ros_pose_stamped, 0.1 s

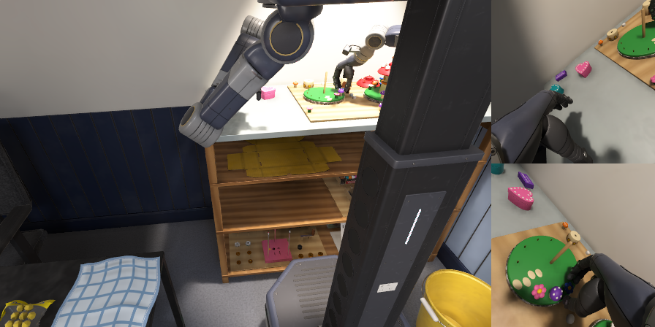R 554 -149 916, 0 0 -100, 95 30 0, 28, tips 15 25 124, 24 69 126, 6 68 125, -10 40 66, -21 39 58. L 407 233 975, 0 0 -100, -100 0 0, 96, tips 15 12 123, 21 -106 124, 4 -106 125, -13 -107 122, -28 -104 102. Base. Camera -532 367 1303, 83 -8 -55, -11 -99 -3
right_pose: {position: {x: 0.5539, y: -0.1485, z: 0.9158}, orientation: {x: 0.590, y: 0.807, z: 0.000, w: 0.001}}
right_gripper: {position: 0.0283}
right_thumb: {thumb_x: 0.0145, thumb_y: 0.0252, thumb_z: 0.1244}
right_index: {index_x: 0.0240, index_y: 0.0686, index_z: 0.1257}
right_middle: {middle_x: 0.0064, middle_y: 0.0685, middle_z: 0.1251}
right_ring: {ring_x: -0.0096, ring_y: 0.0405, ring_z: 0.0655}
right_little: {little_x: -0.0213, little_y: 0.0395, little_z: 0.0576}
left_pose: {position: {x: 0.4067, y: 0.2334, z: 0.9747}, orientation: {x: 0.707, y: -0.707, z: -0.001, w: 0.001}}
left_gripper: {position: 0.0960}
left_thumb: {thumb_x: 0.0150, thumb_y: 0.0120, thumb_z: 0.1231}
left_index: {index_x: 0.0211, index_y: -0.1057, index_z: 0.1242}
left_middle: {middle_x: 0.0040, middle_y: -0.1062, middle_z: 0.1253}
left_ring: {ring_x: -0.0126, ring_y: -0.1069, ring_z: 0.1215}
left_little: {little_x: -0.0282, little_y: -0.1044, little_z: 0.1022}
base: {forward: 0.0000, left: 0.0000, turn_left: 0.000}

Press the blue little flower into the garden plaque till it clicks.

right_pose: {position: {x: 0.5546, y: -0.1480, z: 0.9232}, orientation: {x: 0.590, y: 0.807, z: 0.000, w: 0.001}}
right_gripper: {position: 0.0180}
right_thumb: {thumb_x: 0.0146, thumb_y: 0.0302, thumb_z: 0.1244}
right_index: {index_x: 0.0240, index_y: 0.0631, index_z: 0.1257}
right_middle: {middle_x: 0.0064, middle_y: 0.0640, middle_z: 0.1251}
right_ring: {ring_x: -0.0096, ring_y: 0.0406, ring_z: 0.0657}
right_little: {little_x: -0.0209, little_y: 0.0386, little_z: 0.0599}
left_pose: {position: {x: 0.4066, y: 0.2336, z: 0.9748}, orientation: {x: 0.707, y: -0.707, z: 0.000, w: 0.001}}
base: {forward: 0.0002, left: 0.0000, turn_left: 0.000}
